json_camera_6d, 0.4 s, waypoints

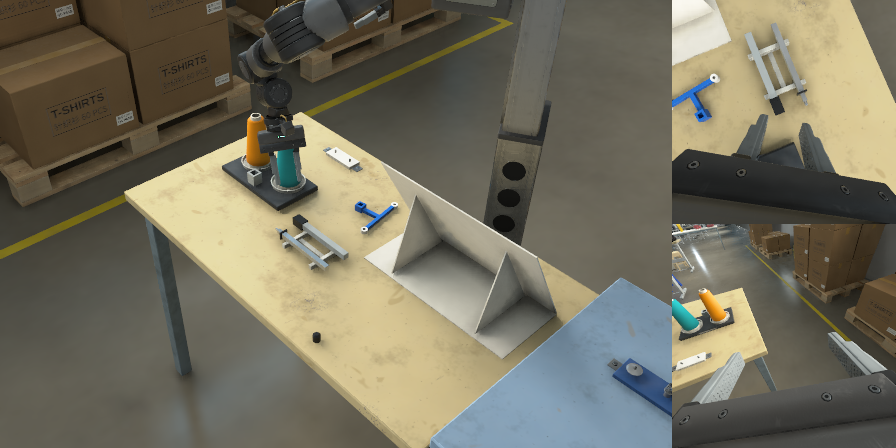R 42 -639 2266, -84 54 1, -41 -66 63, 110. L -116 -113 1812, 14 94 29, -99 16 -4, 42. Camera 1211, 1 -77 -64
{"right": {"position": [0.042, -0.639, 2.266], "rotation": [-0.342, -0.525, -0.779, -0.415, -0.660, 0.626], "gripper": 0.110}, "left": {"position": [-0.116, -0.113, 1.812], "rotation": [0.082, 0.284, -0.955, -0.986, 0.162, -0.037], "gripper": 0.042}}

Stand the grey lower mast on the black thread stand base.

{"right": {"position": [0.043, -0.639, 2.266], "rotation": [-0.342, -0.525, -0.780, -0.415, -0.660, 0.626], "gripper": 0.110}, "left": {"position": [-0.085, -0.053, 1.818], "rotation": [0.490, -0.008, -0.871, -0.797, 0.402, -0.452], "gripper": 0.042}}
